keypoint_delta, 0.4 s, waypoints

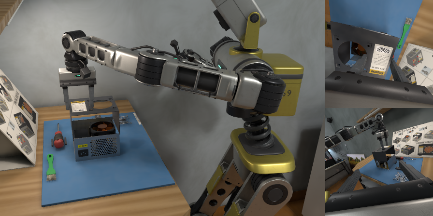R 6 404 1314, -55 7 -83, -83 4 55, 110. L -261 432 1019, 0 100 0, -96 0 -30, 65. Base. Camera 612, 1 40 92, 100 -2 0

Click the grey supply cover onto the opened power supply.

R500500500 L500522500511501503492500496 B500500500
